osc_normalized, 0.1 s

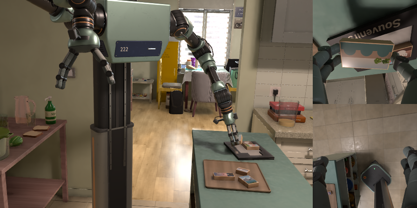R 418 -373 473, 31 -12 -94, -67 -73 -13, 126, tips 0 -75 146, 12 74 147, -12 74 147. L 245 528 82, 26 27 -93, -60 80 7, 83, tips 0 52 145, 12 -47 146, -12 -48 147. Base. Camera 1240 -736 619, -78 58 -23, 59 80 3

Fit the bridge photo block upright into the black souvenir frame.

[0.002, 0.001, 0.000, 0.000, 0.000, 0.000, -1.00, 0.000, 0.000, 0.000, 0.000, 0.000, 0.000, 0.000, 0.000, 0.000, -0.020, 0.057, -0.017, -0.073, 0.038, 0.085, -0.08, 0.000, 0.000, 0.000, 0.000, 0.000, 0.000, 0.000, 0.000, 0.000, 0.000, 0.000, 0.000]
